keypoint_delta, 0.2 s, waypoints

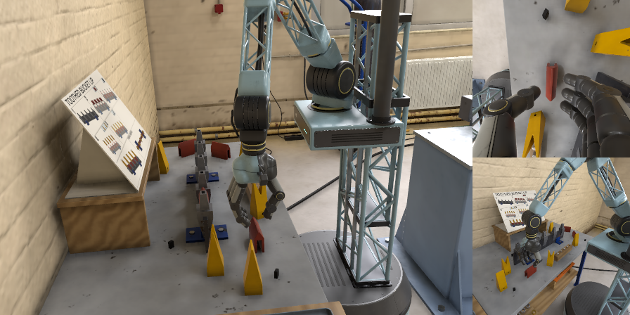R 27 560 987, 0 100 0, -99 0 -15, 40, tips 0 -33 176, 30 30 178, 0 30 178, -30 30 178. Camera 660, -2 37 93, 100 4 0

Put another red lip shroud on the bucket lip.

R500513500504499500496499499t500500500i500500500m500500500r500499500
